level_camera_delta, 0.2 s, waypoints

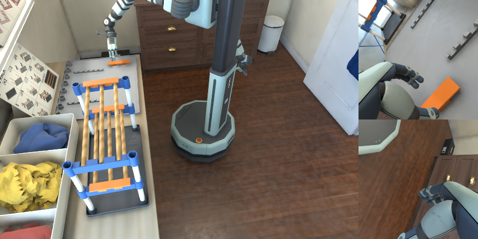R 463 1296 1680, 42 84 34, -86 25 44, 81, tips 13 -10 103, 18 89 104, 3 90 105, -11 90 102. L -420 970 1424, 1 100 1, -18 0 98, 46, tips 12 -10 104, 20 -69 105, 5 -68 105, -8 -33 55. Base. Camera 1854, 0 74 67, 100 0 0

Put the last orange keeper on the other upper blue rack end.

R500500500 L500501499500500500501t500500500i500500499m500500500r500500500 B500500500
